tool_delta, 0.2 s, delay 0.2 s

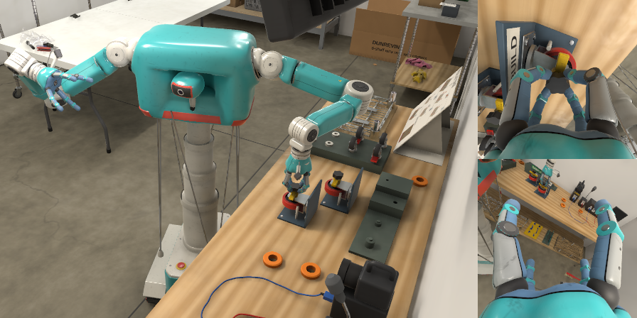R -498 663 1325, 88 33 -35, -44 29 -85, 126, tips 0 -73 123, 72 0 123, 0 72 123, -72 0 123. L 216 905 1189, -1 100 1, -81 0 -58, 28, tips 0 21 122, 20 0 122, 0 -20 122, -21 0 122. Base. Camera 1012, 2 56 83, 100 -3 0

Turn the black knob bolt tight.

R500500500 L499501498499501602485t500487494i481500490m500520490r519500491 B500500500
